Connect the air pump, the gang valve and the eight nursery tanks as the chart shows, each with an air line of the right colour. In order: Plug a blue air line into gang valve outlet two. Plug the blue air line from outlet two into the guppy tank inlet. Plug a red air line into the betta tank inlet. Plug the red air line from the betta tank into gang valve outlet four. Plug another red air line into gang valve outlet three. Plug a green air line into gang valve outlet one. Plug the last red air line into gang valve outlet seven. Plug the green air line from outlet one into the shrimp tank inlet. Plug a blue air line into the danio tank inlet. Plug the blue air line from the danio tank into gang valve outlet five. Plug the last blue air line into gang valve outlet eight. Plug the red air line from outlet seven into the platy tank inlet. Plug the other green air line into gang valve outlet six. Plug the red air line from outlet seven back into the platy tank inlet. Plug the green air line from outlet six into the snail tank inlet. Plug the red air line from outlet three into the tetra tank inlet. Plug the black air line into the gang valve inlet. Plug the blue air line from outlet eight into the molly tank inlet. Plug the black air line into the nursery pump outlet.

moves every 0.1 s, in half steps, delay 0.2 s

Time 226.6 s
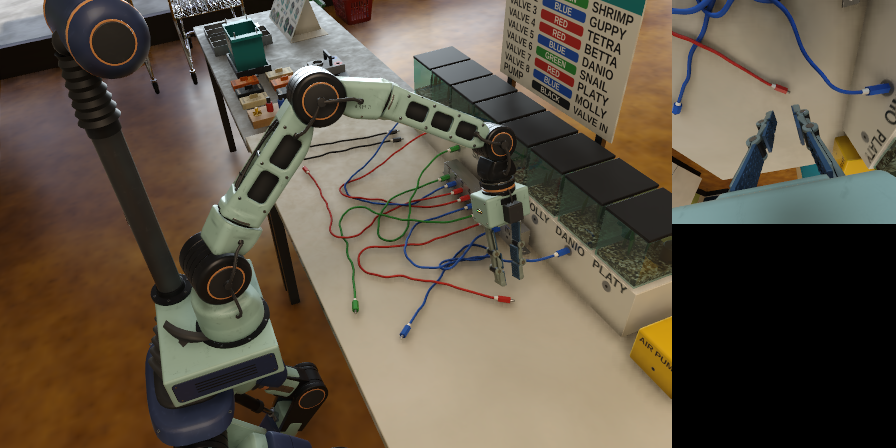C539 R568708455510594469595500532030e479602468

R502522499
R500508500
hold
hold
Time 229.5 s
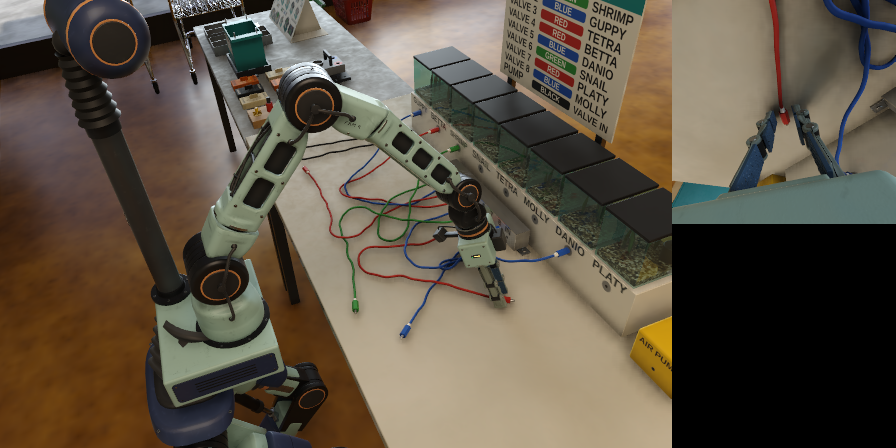C539 R564723458533594490530500595030e478597457

hold
R500504500500500500490
R500504500500500500490
R500504500500500500490
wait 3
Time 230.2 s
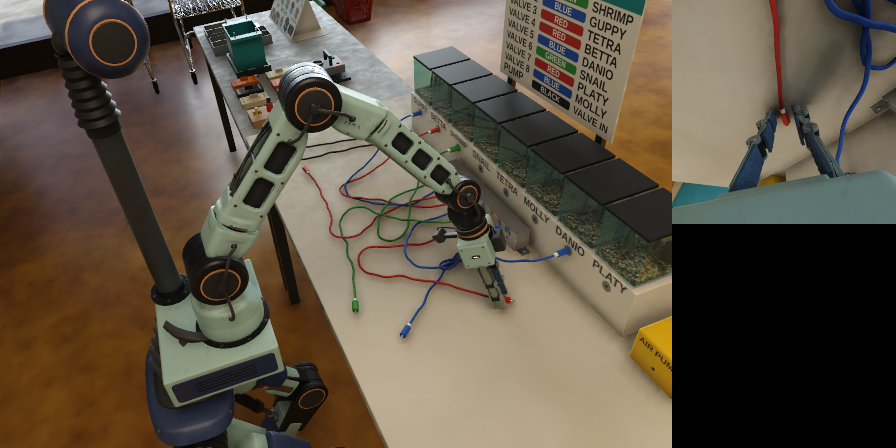C539 R564723458533594490530500595030e478597457

R500504500501500502475
hold
R501502502500500500500
hold
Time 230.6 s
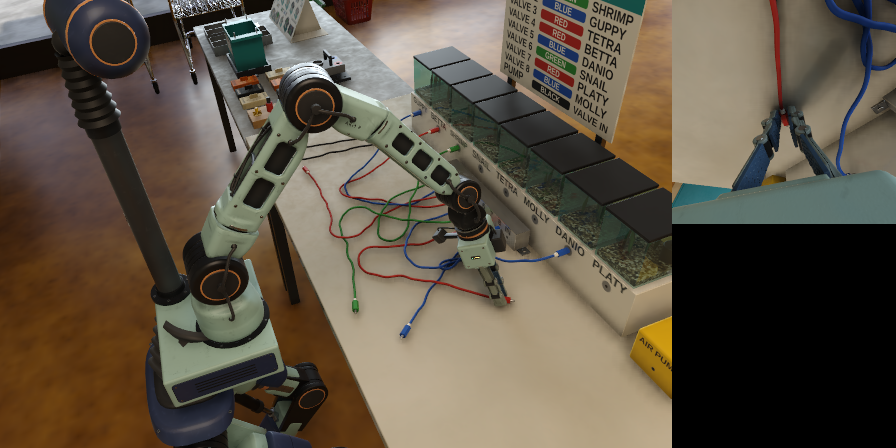C539 R564723458533594490530500595015e478597457

R501500502
R500492500
R500480500
R500462500
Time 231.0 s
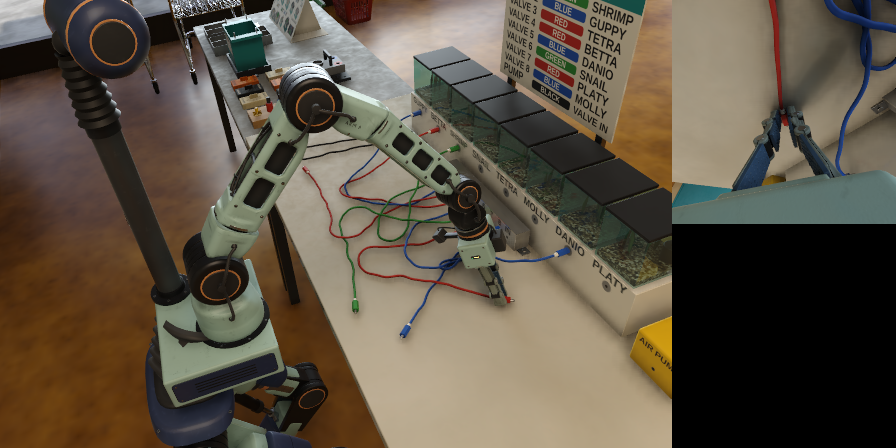C539 R564723458533594490530500595014e478597457

R500446500
R500442500
R500442500
R500442500
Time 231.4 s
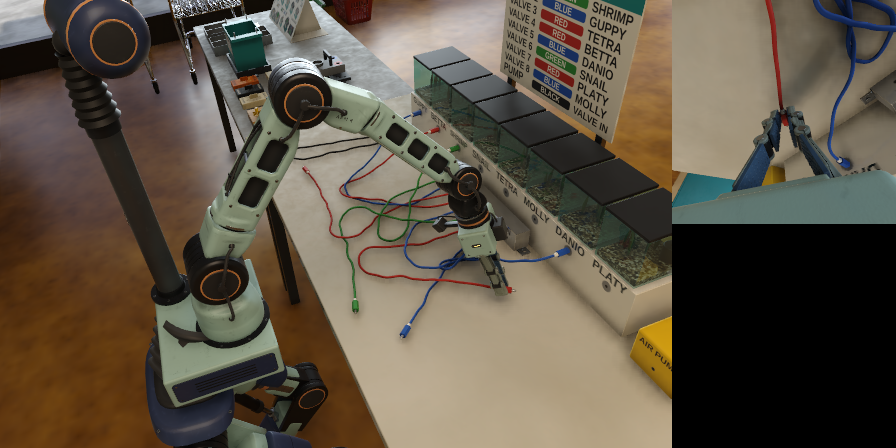C539 R564714458533594490530500595014e474594455

R500442500
R500444500
R502446499
R500466500
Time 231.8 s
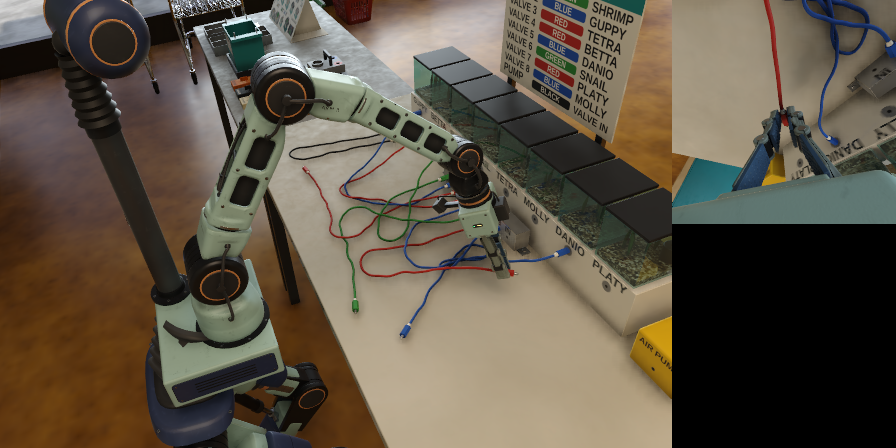C539 R564702458533594490530500595014e468590453

hold
hold
hold
hold
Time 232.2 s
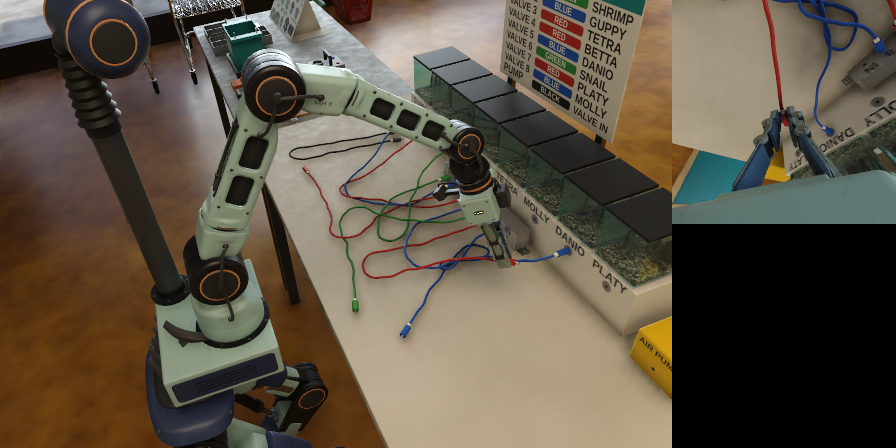C539 R564696458533594490530500595014e465588451

R518502487500494500500
R536502472500484500500
R558502454500468500500
R573500441500452500500
R581504435500444500500
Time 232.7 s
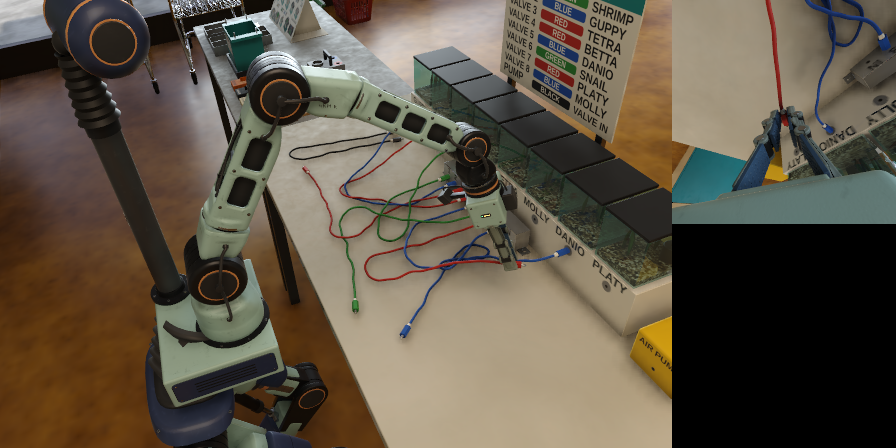C539 R567696456533594491525500597014e467589450

R582510439502444499500
R585522461502450499500
R588534482500458497500
R568532498499476498500
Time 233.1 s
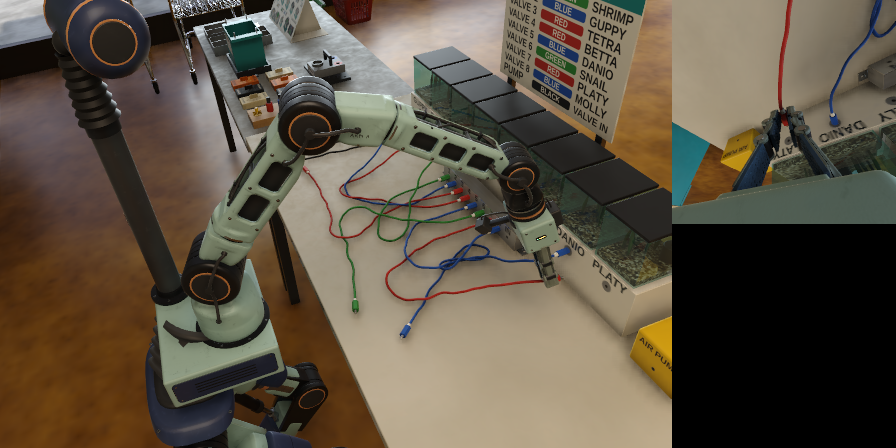C539 R584697443533594504487500599014e480597436

R540518504
R517506507
R507504503
R503502500
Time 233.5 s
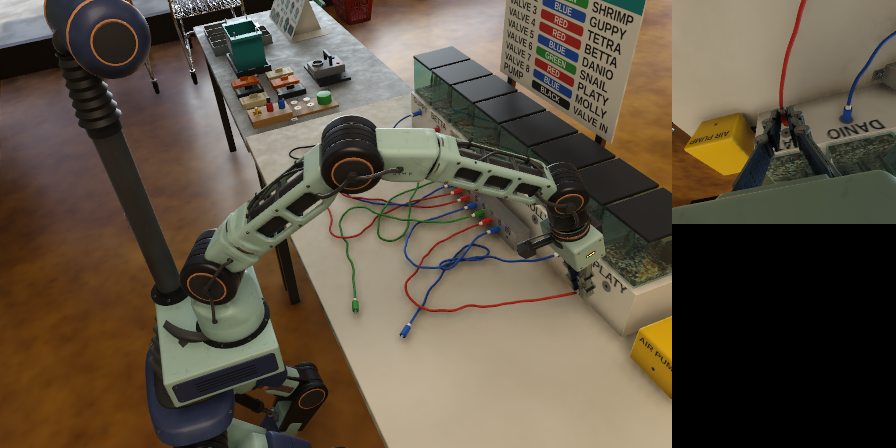C539 R598703440531594511467500595014e493609430

hold
hold
hold
hold
R502500499
